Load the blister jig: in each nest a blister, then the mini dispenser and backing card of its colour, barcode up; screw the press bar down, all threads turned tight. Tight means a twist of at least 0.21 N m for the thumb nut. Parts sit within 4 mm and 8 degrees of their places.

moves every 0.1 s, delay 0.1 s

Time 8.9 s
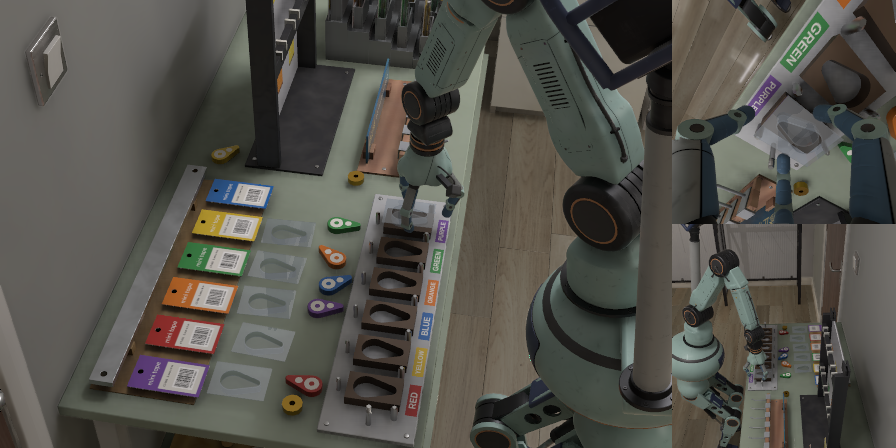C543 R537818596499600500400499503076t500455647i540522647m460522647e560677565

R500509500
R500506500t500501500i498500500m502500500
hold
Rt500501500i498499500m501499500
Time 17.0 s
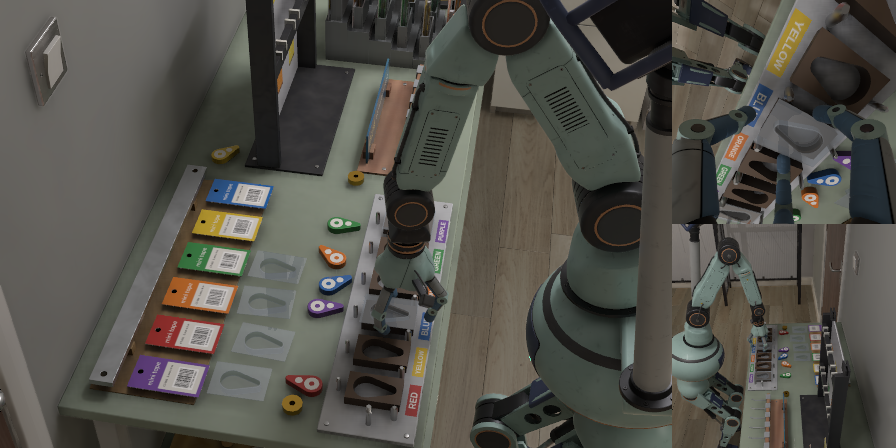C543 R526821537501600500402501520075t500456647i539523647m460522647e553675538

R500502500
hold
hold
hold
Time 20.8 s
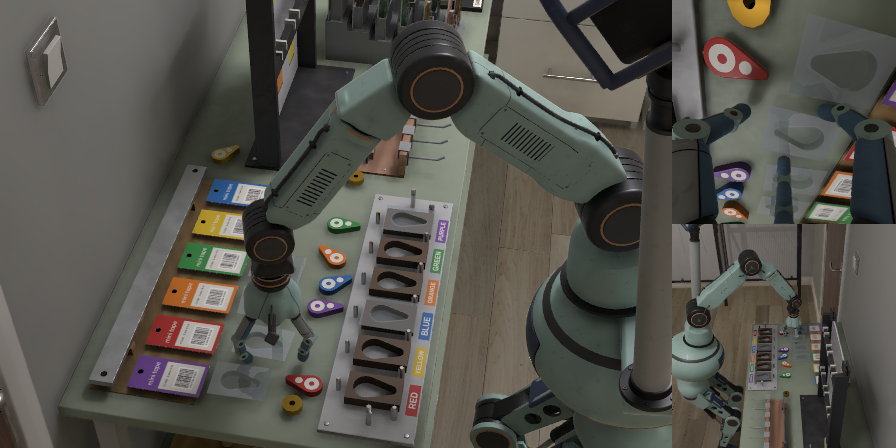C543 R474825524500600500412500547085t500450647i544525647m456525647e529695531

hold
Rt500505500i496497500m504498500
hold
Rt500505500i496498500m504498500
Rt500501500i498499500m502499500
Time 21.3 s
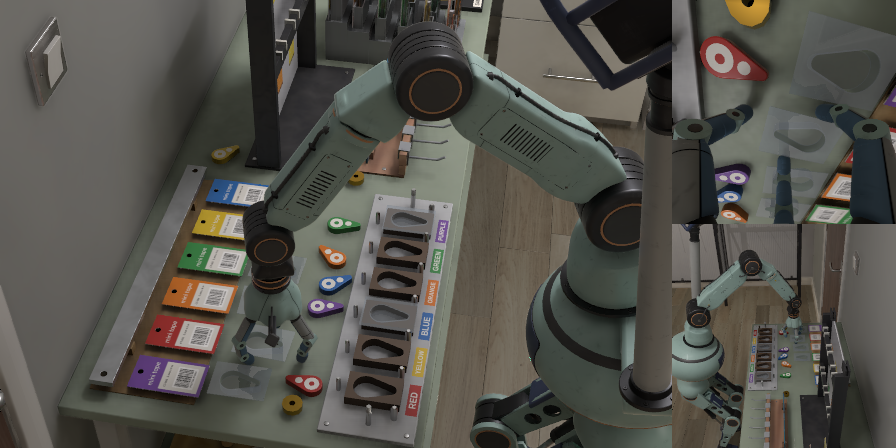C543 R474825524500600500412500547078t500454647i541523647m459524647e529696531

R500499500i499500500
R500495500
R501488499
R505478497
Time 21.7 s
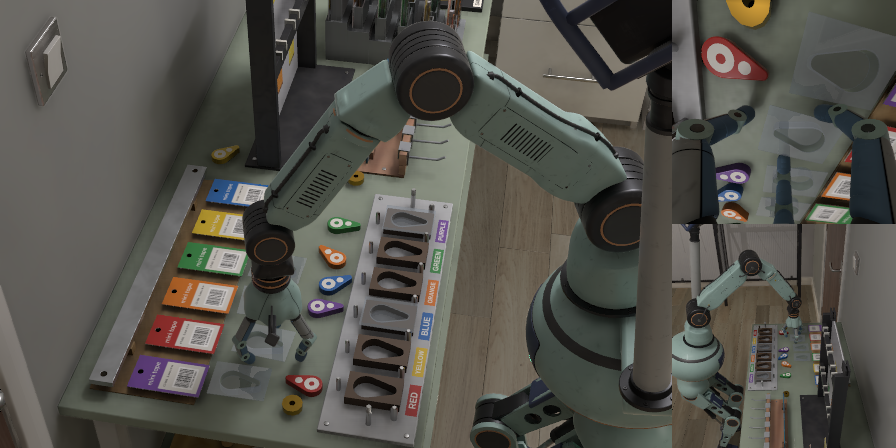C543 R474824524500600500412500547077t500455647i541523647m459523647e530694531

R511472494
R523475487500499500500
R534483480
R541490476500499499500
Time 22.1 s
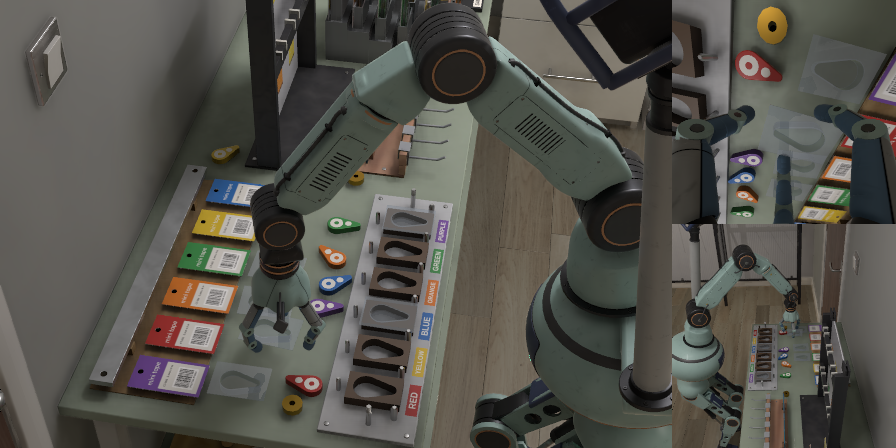C543 R479814521500600500412500547077t500455647i541523647m459523647e537687530

R542497475500498499500
R543500475
R542500475
R543500475499499500500
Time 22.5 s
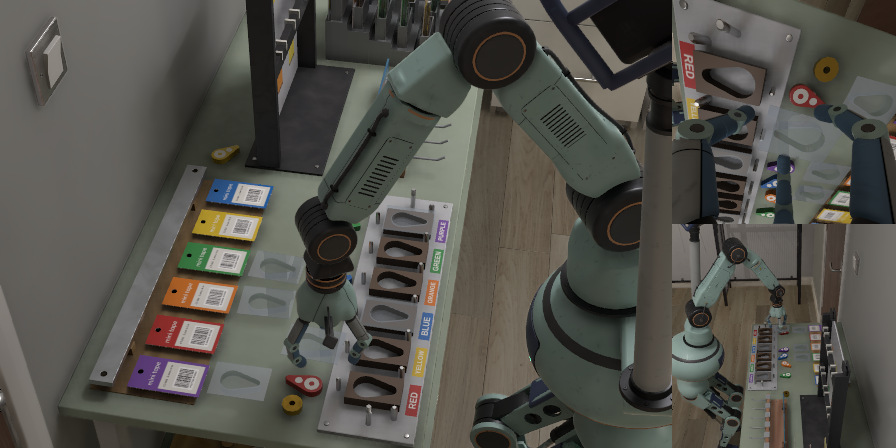C543 R497812510500600500411500545077t500455647i541523647m459523647e547679526

R542501476499498500500
R535503480
R527505484500499499500
R515506491
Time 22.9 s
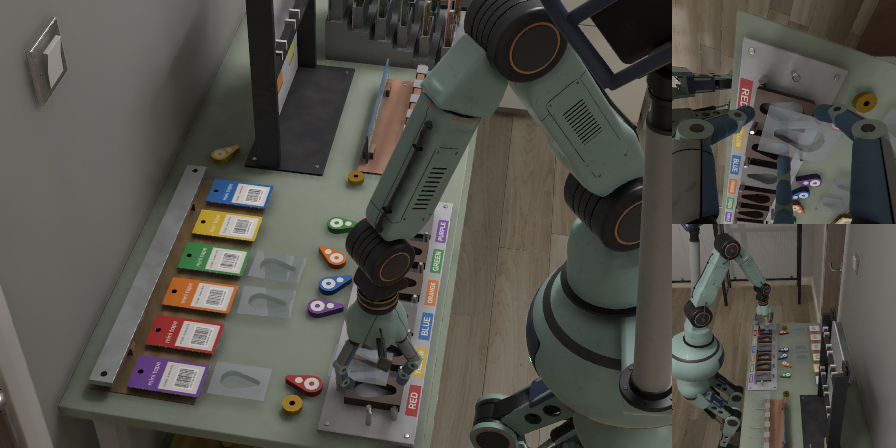C543 R514812500499600500410500543077t500455647i541523647m459523647e554675522

R506507496
hold
hold
hold
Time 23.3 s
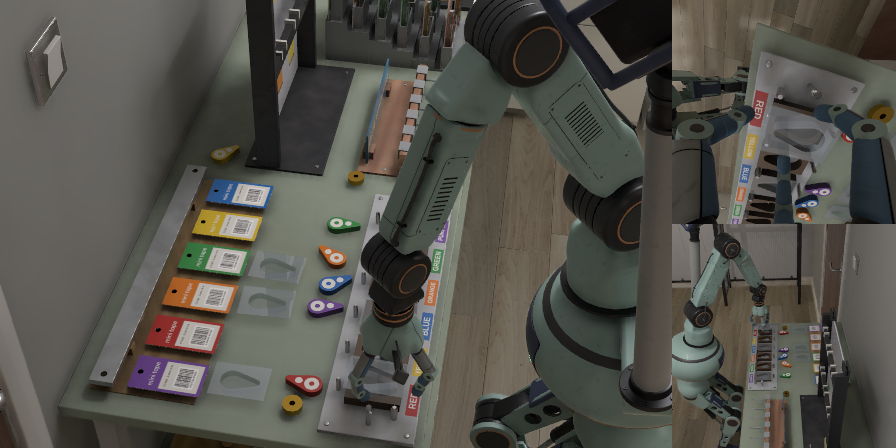C543 R519815498500600500410500543077t500455647i541523647m459523647e554675520

hold
hold
R500506501500499499500
R499511501499498499500
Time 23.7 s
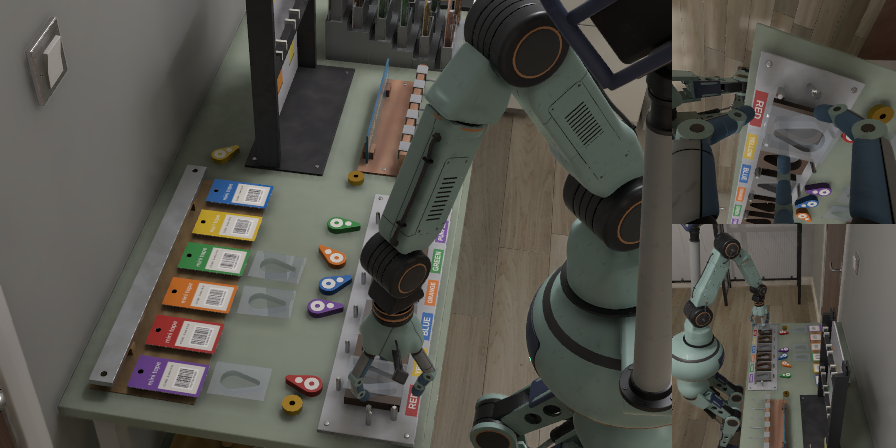C543 R519815498500600500410500543077t500455647i541523647m459523647e554675520

R499512501499498500500
R500511500
R501511500
R500509500
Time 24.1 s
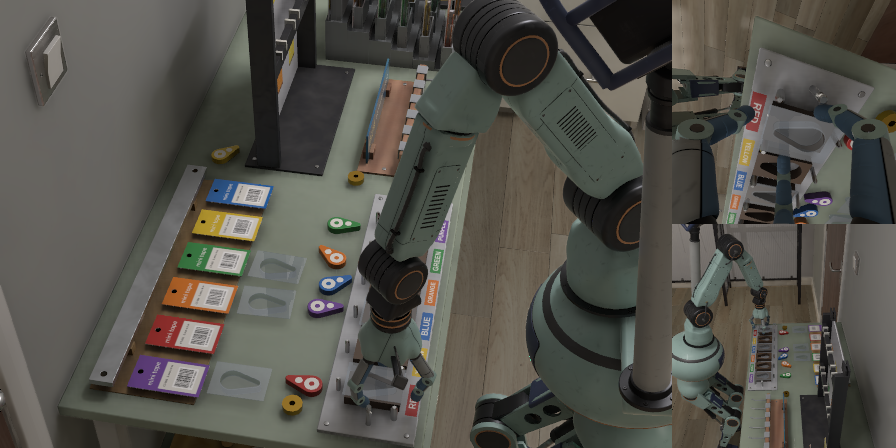C543 R518820498501600499409501540077t500455647i541523647m459523647e549679519

R500505500
hold
hold
hold
Rt500498500i500501500m500501500
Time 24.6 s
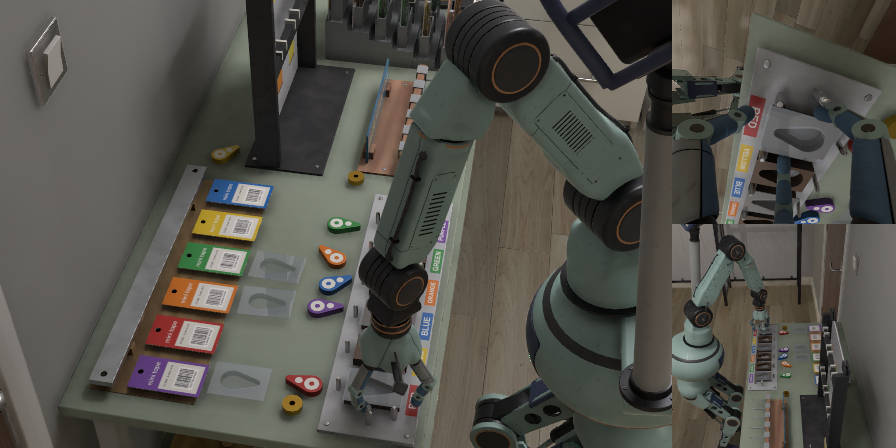C543 R519822498501600499409501541077t500455647i541523647m459523647e548680518

Rt500496500i502502500m498501500
Rt500495500i503502500m497502500
hold
hold
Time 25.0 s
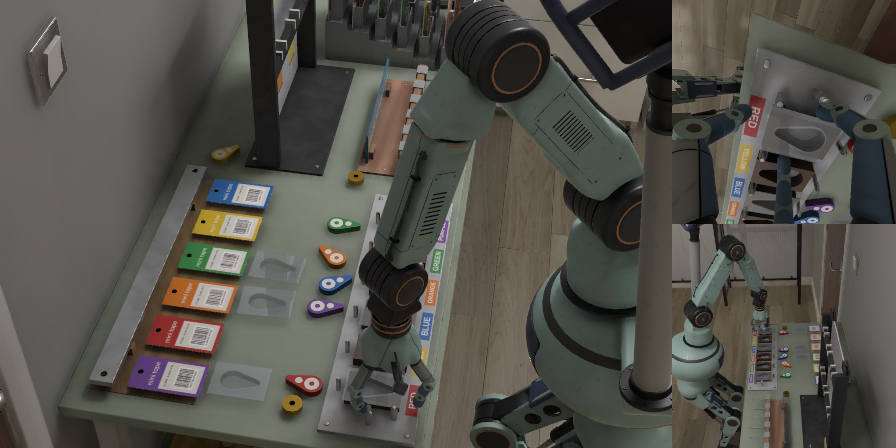C543 R519822498501600499409501541083t500450647i543525647m457524647e548680518

R499499500
R500495500
R498490500
R489487502
R477487504500499500500
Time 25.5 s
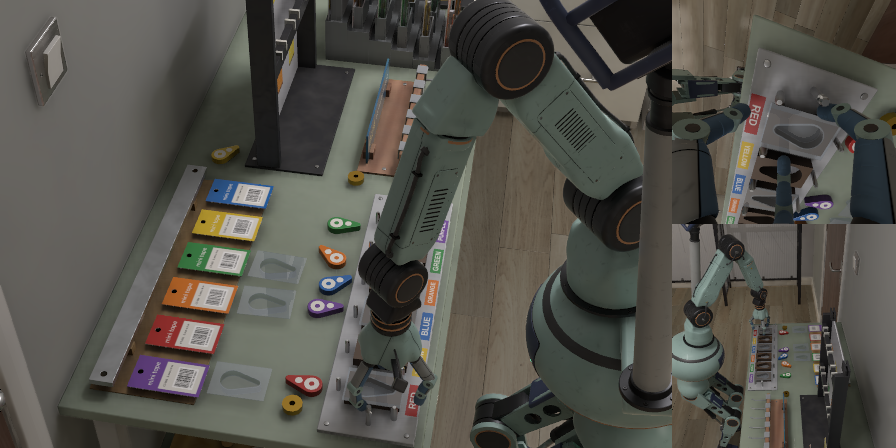C543 R518819498501600499409501540085t500449647i543525647m456525647e550678520

R464491505500496500500
R456496506501494500500
R451499507501493500500
R451500507500493500500
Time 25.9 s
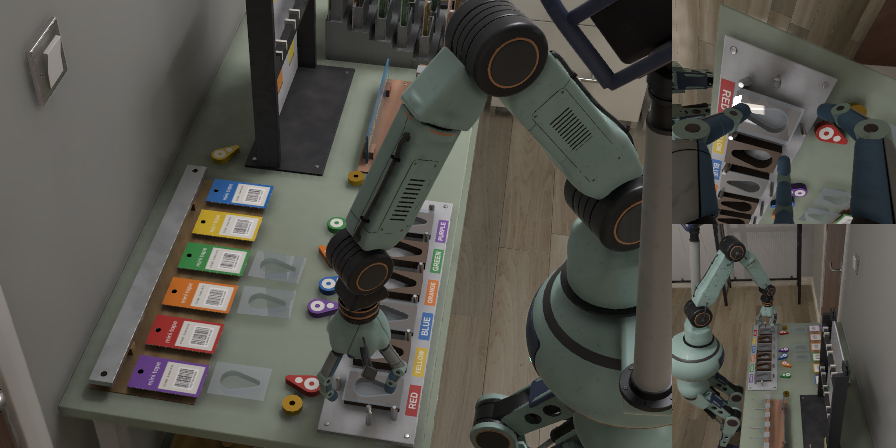C543 R504816500501600499407501536085t500449647i543525647m456525647e547680521

R451500507500493501500
R451501507500493501500
R453502506500493501500
R454503506501493501500
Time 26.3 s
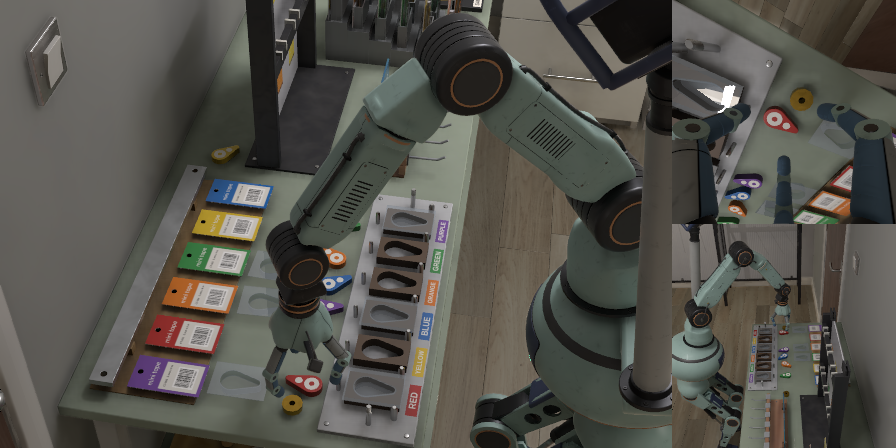C543 R480816503501600499403502524085t500449647i543525647m456525647e535690522

R464506505501495501500
R475509504
R486509502
R495507500
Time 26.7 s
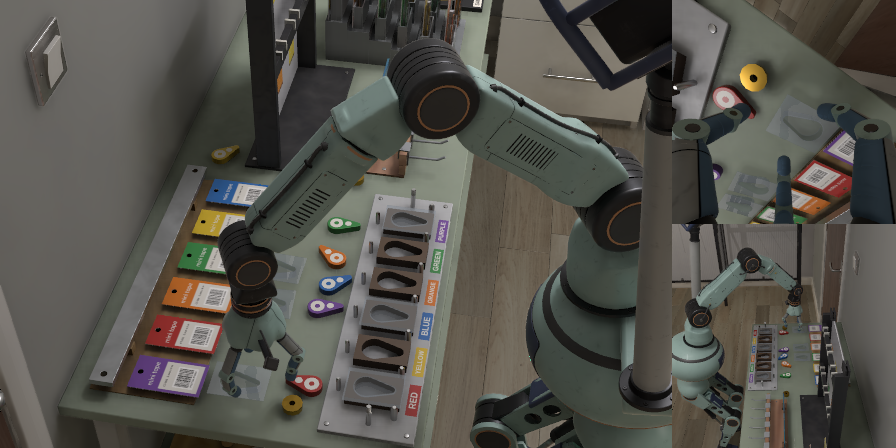C543 R467819505501600500402501518085t500449647i544525647m456525647e529697522

R499504500
hold
hold
hold
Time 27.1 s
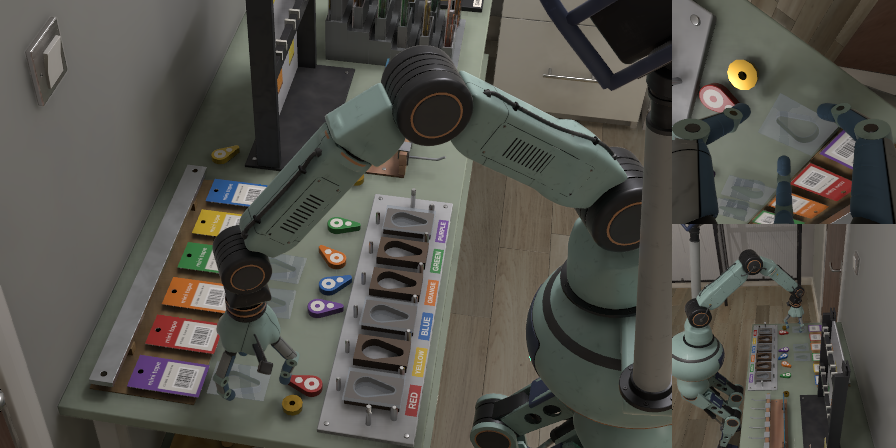C543 R465820505501600500402500519085t500449647i544525647m456525647e528699522

hold
R501506499500499500500
R501511499
R500512500
R500510500
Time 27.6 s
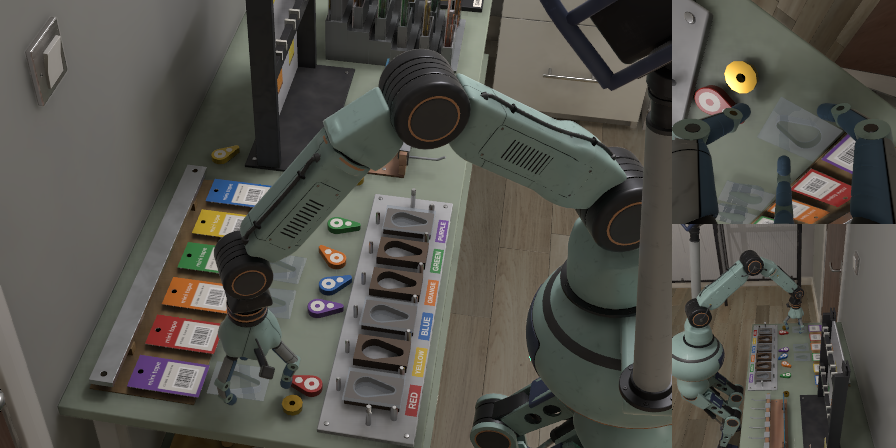C543 R466824505501600500402501518085t500449647i544525647m456525647e526701521

R500506500
R500502500
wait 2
Rt500505500i496498500m504498500
hold
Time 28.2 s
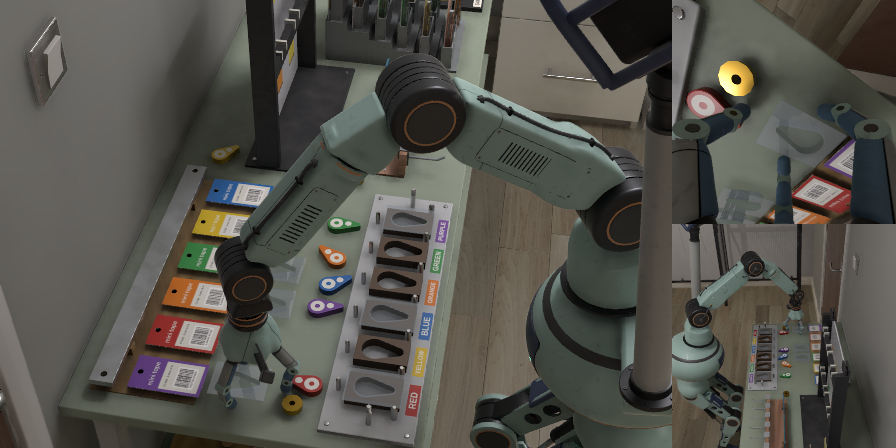C543 R466826505500600500402500518085t500450647i543525647m457525647e526701521

Rt500505500i496498500m504498500
Rt500501500i499499500m501499500
Rt500501500i498499500m502499500
Rt500501500
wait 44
R500497500
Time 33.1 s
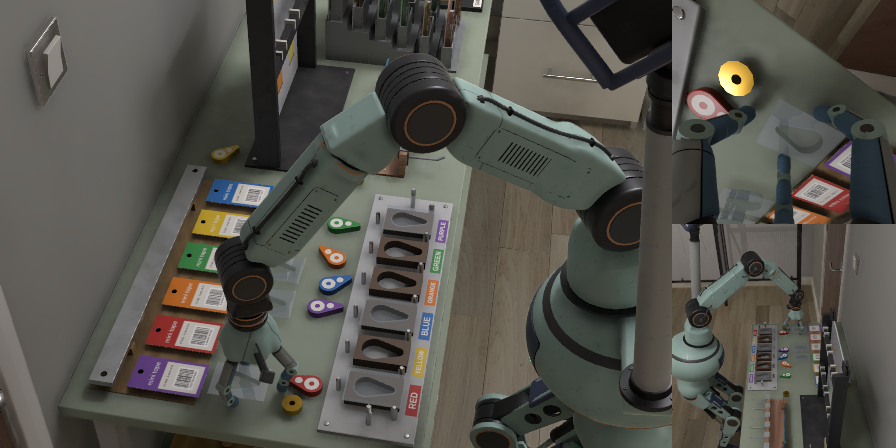C543 R466826505500600500402500518075t500455647i540523647m460523647e526701521

R500491500
R504481501
R512472502
R524471505
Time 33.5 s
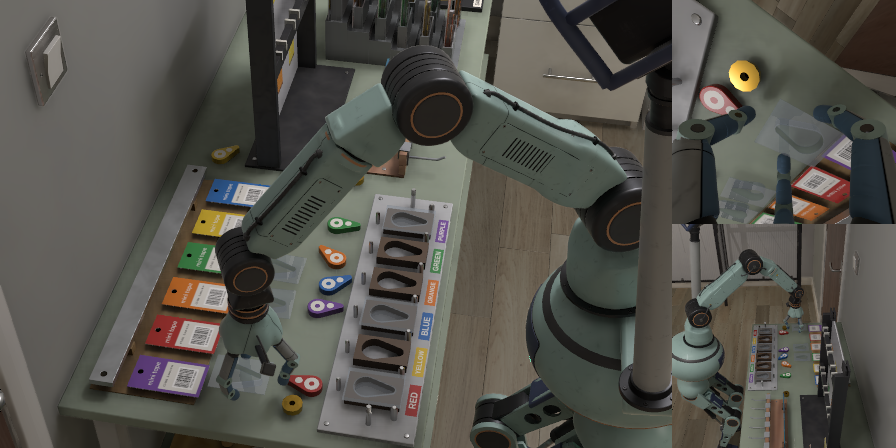C543 R467820505500600500402500518075t500455647i540523647m460523647e528699522

R539479509
R549489512
R552496512500501499500
R552499512
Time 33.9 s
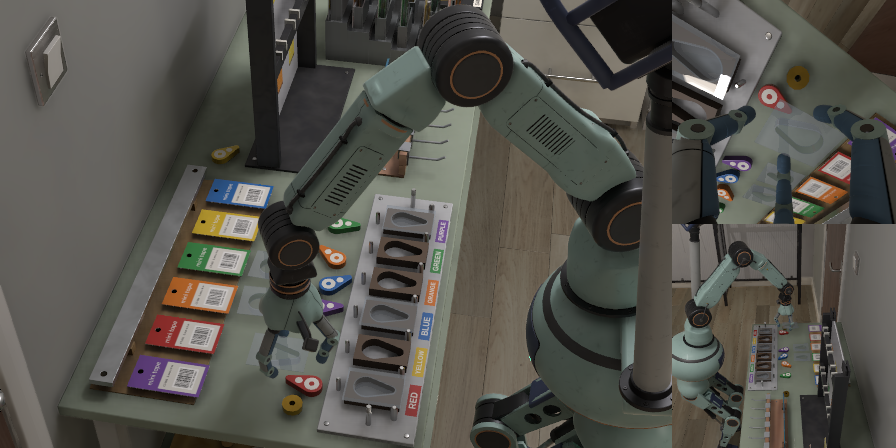C543 R484812509500600500402500518075t500455647i540523647m460523647e539686525

R552500512
R552500512
R552501512500501499500
R548502511
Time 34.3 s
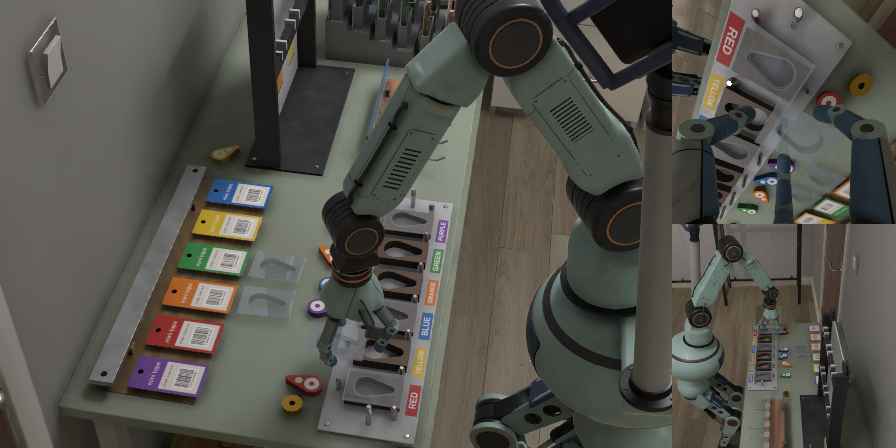C543 R507812515500600500402500519075t500455647i540523647m460523647e551676528

R540503509
R527505507
R514507504
R504506501
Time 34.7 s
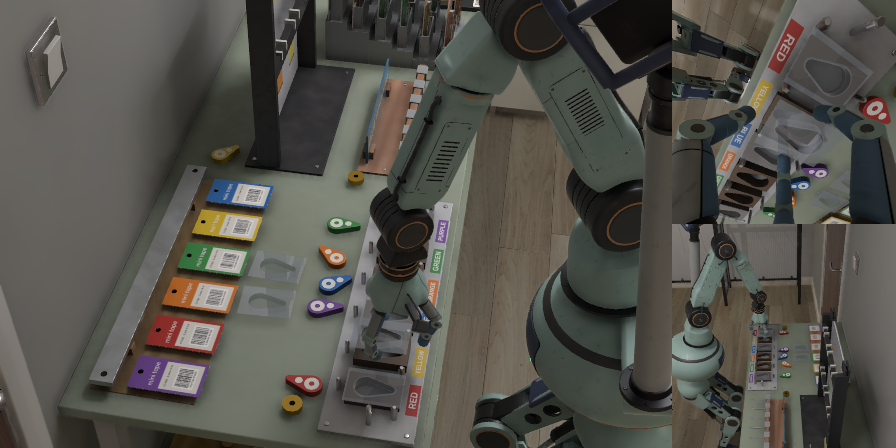C543 R522813518500600500402500519075t500455647i540523647m460523647e558672530

R501503500
hold
hold
hold
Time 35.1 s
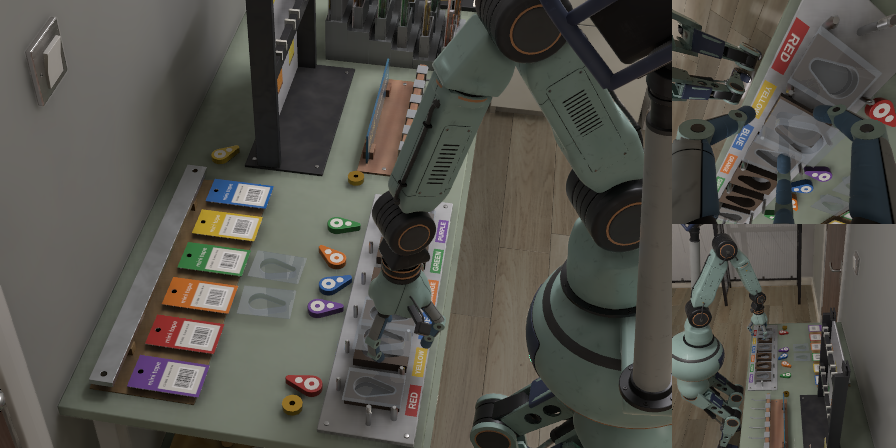C543 R523815518501600500402501519075t500455647i540523647m460523647e557673530

hold
R500504500
R499508500500500499500
R499509500
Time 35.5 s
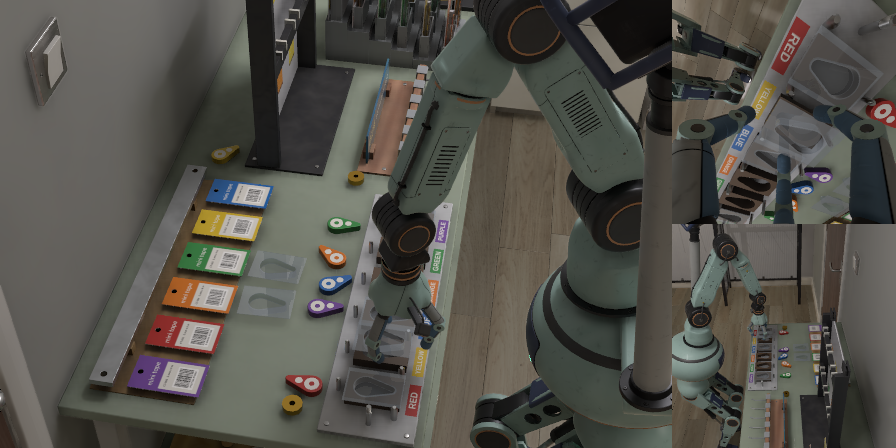C543 R523816518501600500402501519075t500455647i540523647m460523647e556673530

R499509500
R500507500
R500506500
R500504500
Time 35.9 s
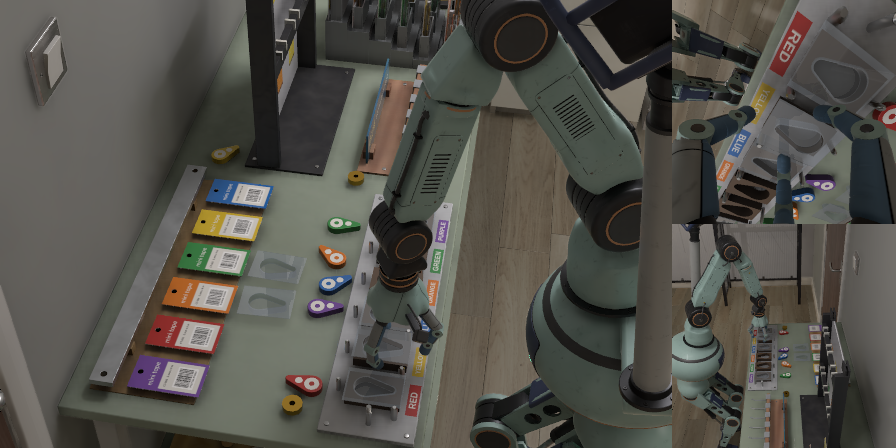C543 R523819518502600500402502519075t500455647i540523647m460523647e552675529

hold
hold
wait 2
Rt500498500i501501500m499501500
R500499500t500496500i503502500m498502500
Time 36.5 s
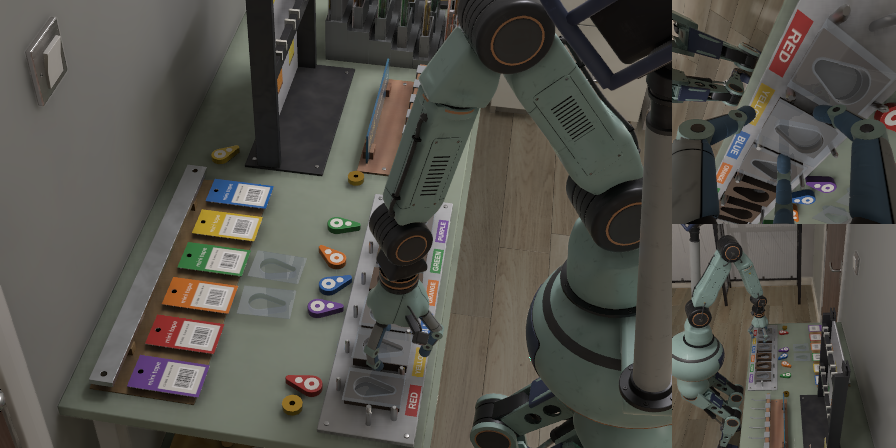C543 R523820518502600500402502519075t500455647i540523647m460523647e552676529

Rt500495500m497502500
Rt500497500
hold
R500498500
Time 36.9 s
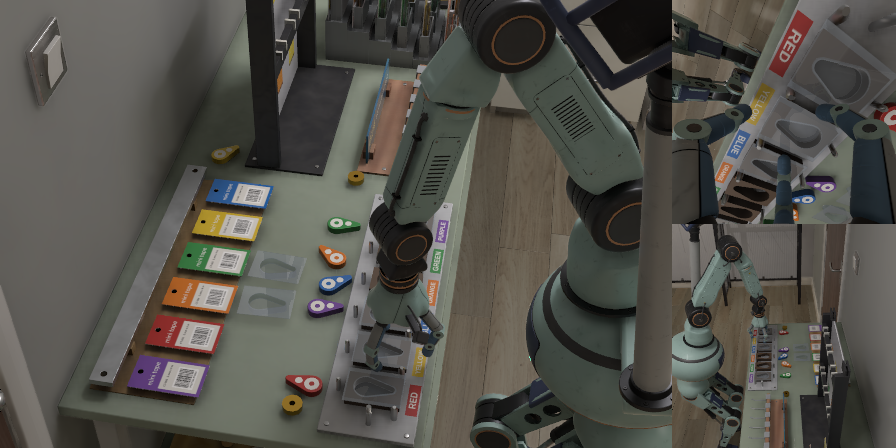C543 R523820518502600500402502519082t500451647i542524647m458525647e552676529

R500494500
R500489500
R500487500
R500489500
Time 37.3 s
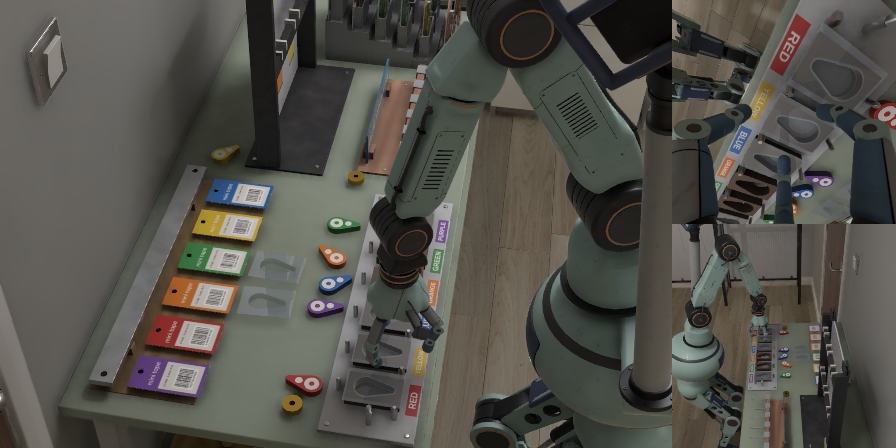C543 R523816518502600500402502519082t500451647i542524647m457525647e556673530

hold
hold
hold
R498496501t500496500i503502500m497502500
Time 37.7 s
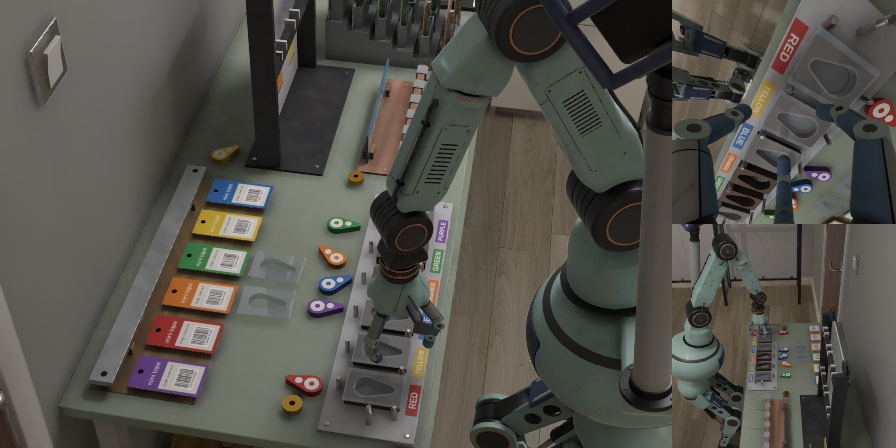C543 R523814518502600500402502519082t500451647i542525647m457525647e557673530

R495492504
R484492510500498499500
R473496517500496498500
R464499523501494497500
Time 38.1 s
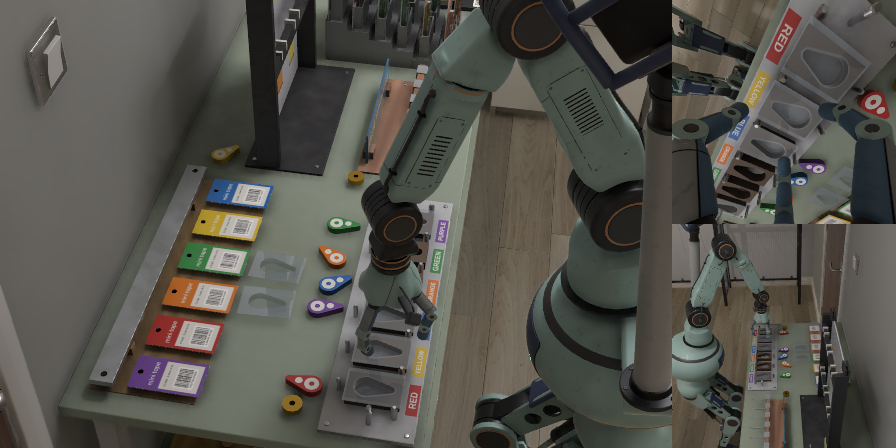C543 R518812521503600500402503517089t500447647i545526647m455526647e558672531

R459499527501491496500
R457500528500490496500i501500500
R457500528500490496500
R458500527501490496500
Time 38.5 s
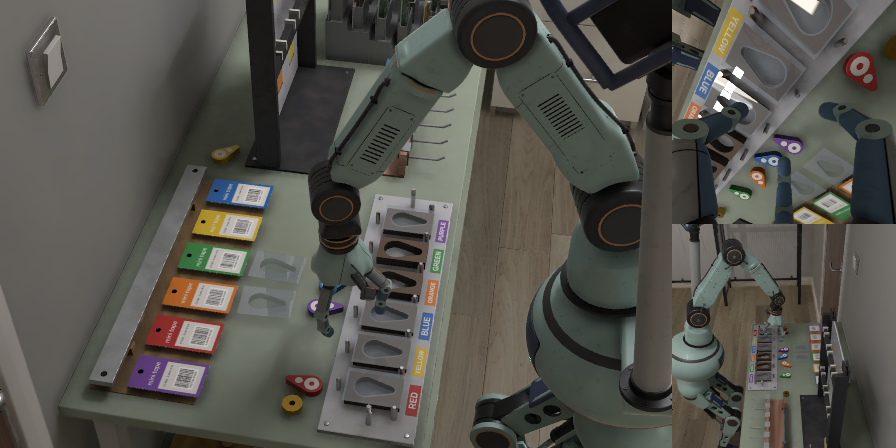C543 R500811533509600500400509504089t500447647i545526647m455526647e548678535

R458501527501490496500
R458503527500490496500
R459507526499490496500
R468513520500493497500
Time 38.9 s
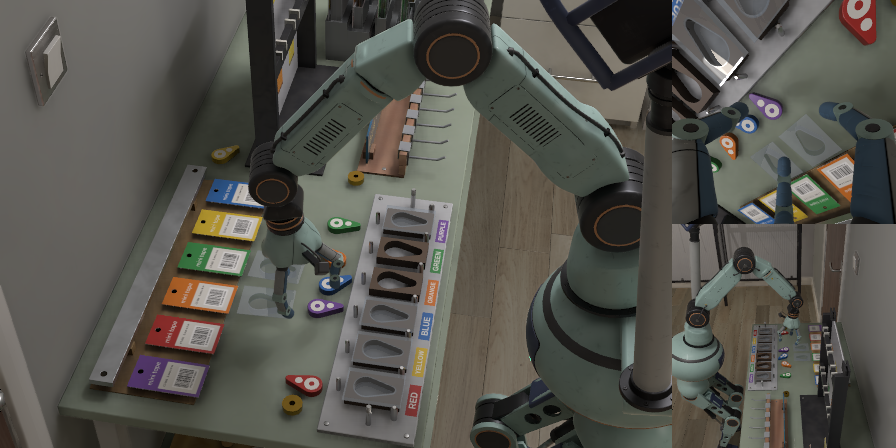C543 R482812545516599502402516489090t500447647i546526647m455526647e537688539

R479517514500496498500
R490515507500498500500
R497511502
hold
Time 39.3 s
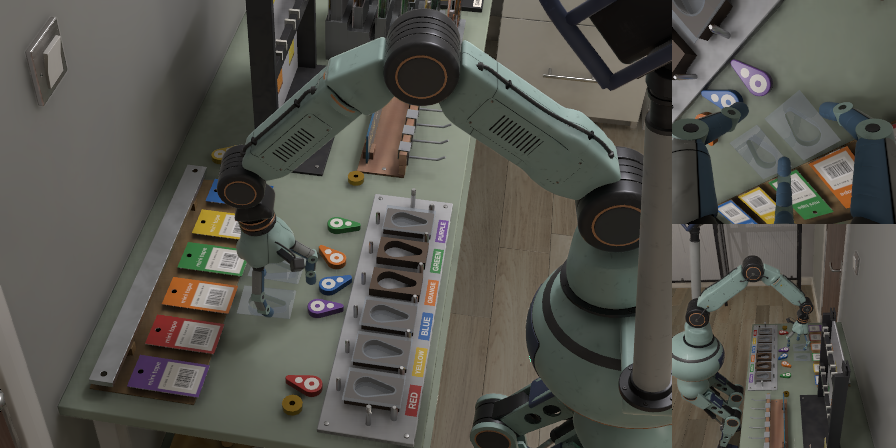C543 R475819550518598502403518483090t500447647i546526647m455526647e528698542

R500501499
hold
hold
hold
R500506500
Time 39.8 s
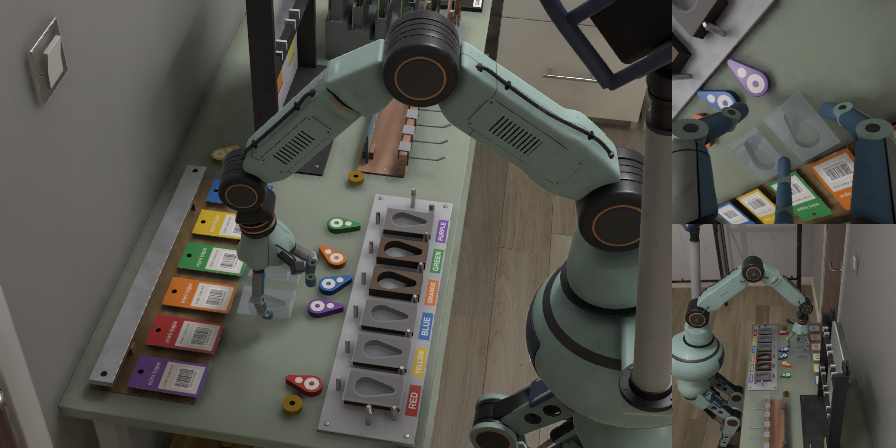C543 R474819549518598502403518483090t500447647i546526647m455526647e527698542

R500511499501500500500
R500512499
R500510500
hold
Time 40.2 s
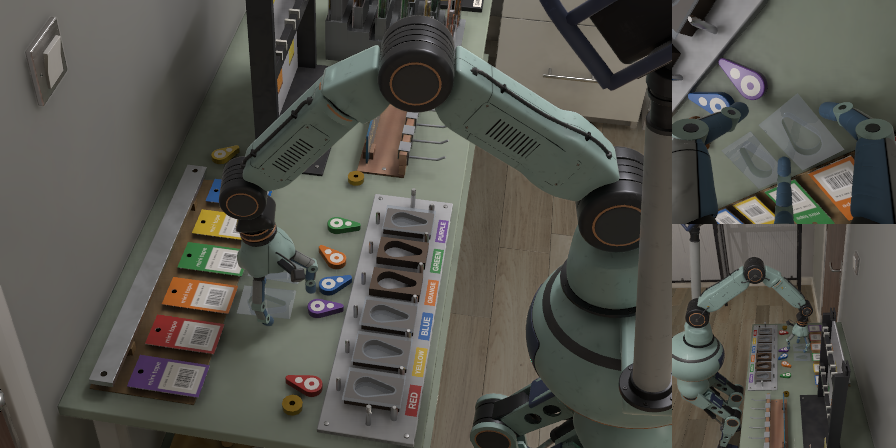C543 R475824549518598503403518484090t500447647i546526647m455526647e526700542

R500502500
hold
R500500500
Rt500505500i496498500m504497500
hold
Rt500505500i496498500m504497500
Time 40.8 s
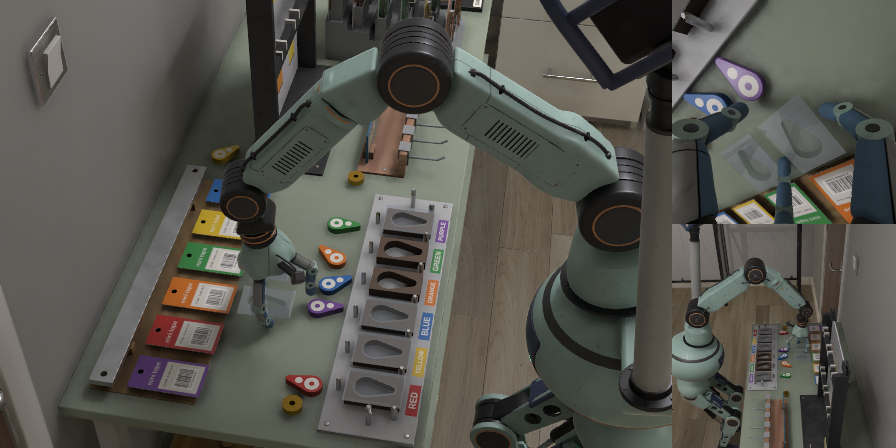C543 R475824549518598503403518484088t500448647i545526647m455526647e525701542

Rt500501500i499500500m501500500
Rt500501500i498499500m502499500
hold
Rt500501500
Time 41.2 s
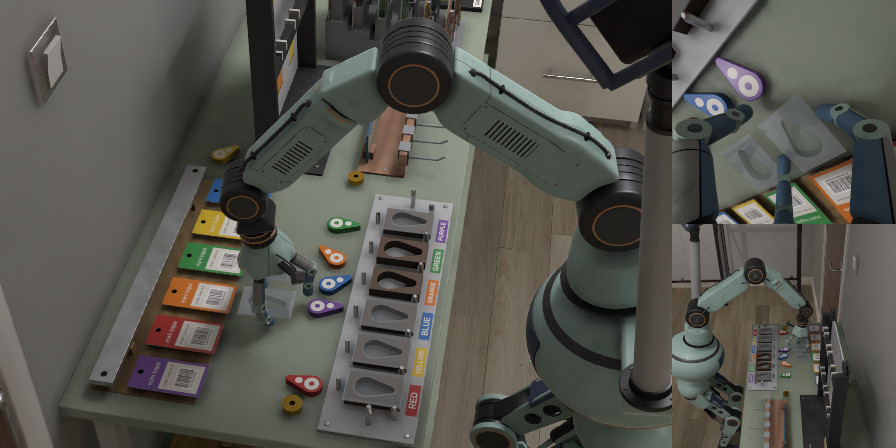C543 R474824549518598503403518484081t500452647i542524647m458524647e525701542

hold
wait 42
R500499500
R500494500
R501487500
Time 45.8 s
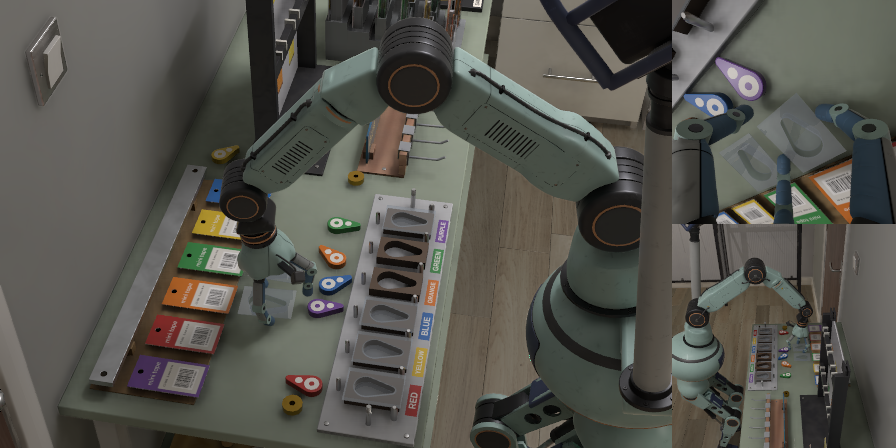C543 R474824549518598503403518484079t500453647i542524647m459524647e525701542

R507477501
R516470502
R531474505500501500500
R544484507
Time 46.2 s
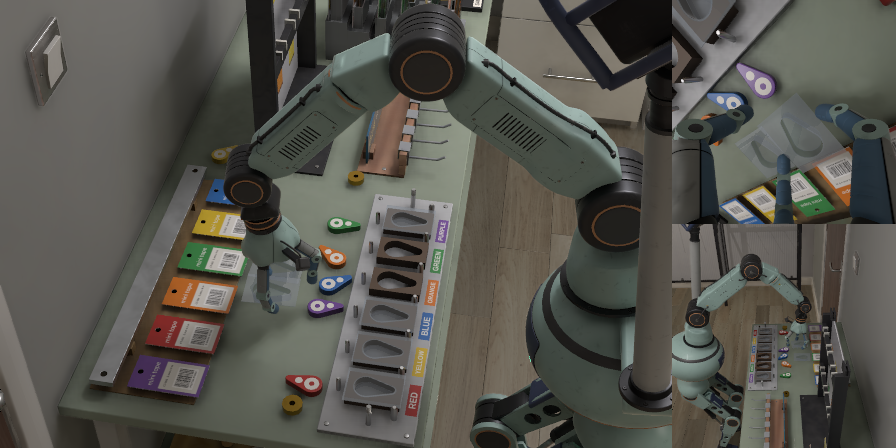C543 R478815550517598503403518484079t500453647i542524647m459523647e531694542

R551492508500502500500
R552497509
R552500509500502499500
R552500508
